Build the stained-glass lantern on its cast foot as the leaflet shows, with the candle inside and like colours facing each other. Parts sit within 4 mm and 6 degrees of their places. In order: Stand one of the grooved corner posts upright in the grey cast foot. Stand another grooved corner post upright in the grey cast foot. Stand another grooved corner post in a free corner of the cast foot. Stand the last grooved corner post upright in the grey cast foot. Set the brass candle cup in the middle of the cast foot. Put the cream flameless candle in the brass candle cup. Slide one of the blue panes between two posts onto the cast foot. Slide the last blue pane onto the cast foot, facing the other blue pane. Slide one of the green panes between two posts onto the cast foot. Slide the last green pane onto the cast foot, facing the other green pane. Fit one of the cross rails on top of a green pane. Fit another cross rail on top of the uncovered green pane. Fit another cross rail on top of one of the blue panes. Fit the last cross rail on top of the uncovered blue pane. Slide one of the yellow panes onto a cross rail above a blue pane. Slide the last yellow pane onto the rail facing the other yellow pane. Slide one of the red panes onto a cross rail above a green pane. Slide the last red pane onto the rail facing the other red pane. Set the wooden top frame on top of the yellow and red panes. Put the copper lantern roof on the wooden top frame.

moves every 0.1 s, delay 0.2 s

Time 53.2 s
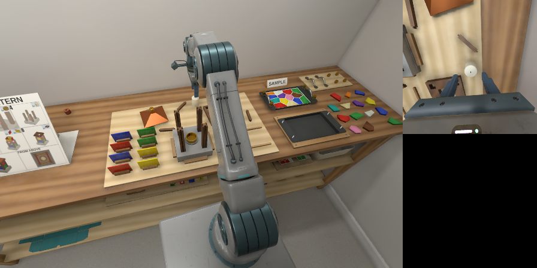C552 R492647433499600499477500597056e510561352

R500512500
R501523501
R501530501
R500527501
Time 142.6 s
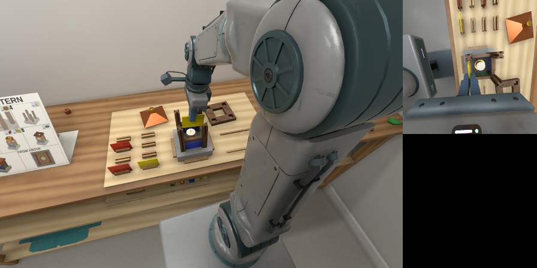C552 R492614356487599497477500597003e525519282

R500529499
R500534500
R500531500
R500522500
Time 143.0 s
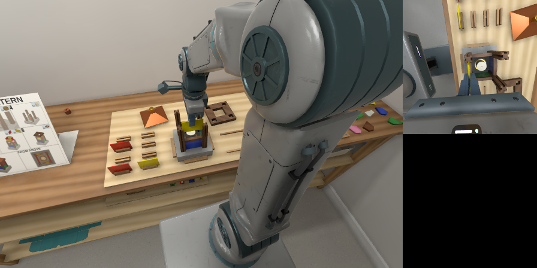C552 R492623356491600498477500597003e523520288

R500511500
hold
R500500500
hold
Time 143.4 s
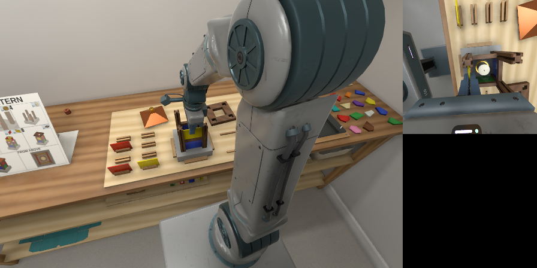C552 R492631356491600498477500597003e522520291

hold
R500500500500500500519
hold
hold
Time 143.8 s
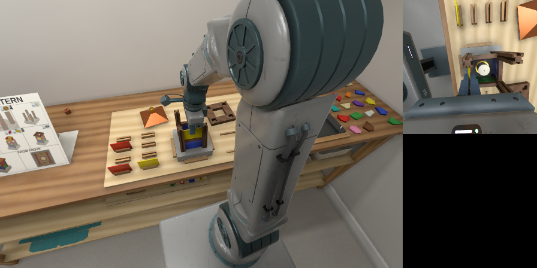C552 R492631356491600498477500597005e522520291

hold
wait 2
R499483499
R495467498
R482459493
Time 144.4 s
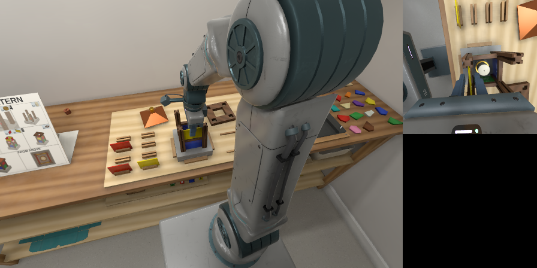C552 R492629356491600498477500597022e522520290

R469468488
R456487484
R451505482
R448517480
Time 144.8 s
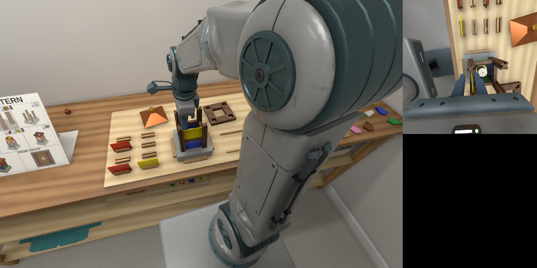C552 R481617352491600498477500597022e523519283

R449522481
R451525481
R454530483
R461537485
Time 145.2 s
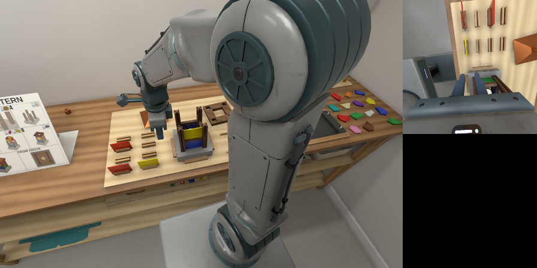C552 R461625344492600498477500597022e516520290

R469544488
R481545493e471512522
R491540496
R497525499
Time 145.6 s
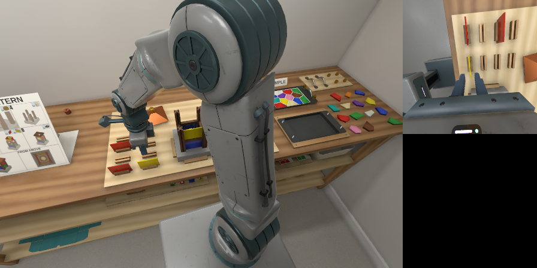C552 R448641339492600498477500597022e505525300

hold
hold
hold
hold
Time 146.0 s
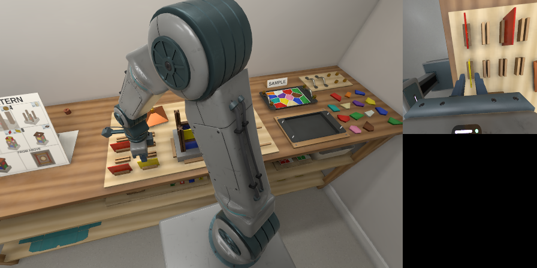C552 R447647339491600498477500597022e501527303

R501509500
R501519500
R500525500
R500522500
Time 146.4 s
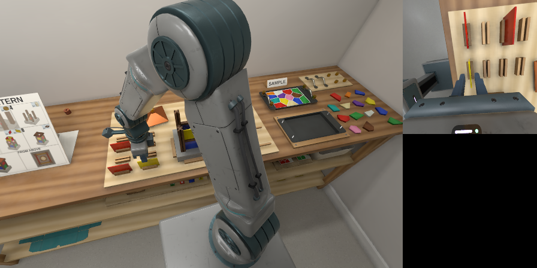C552 R447652339491600498477500597022e500528304

R501515500
R501508500
hold
hold
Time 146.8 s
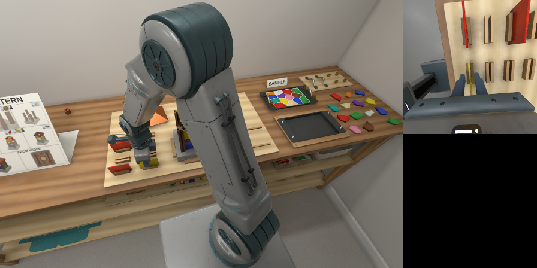C552 R447658339491600498477500597022e497530308

hold
R500500500500500500478
hold
hold
hold
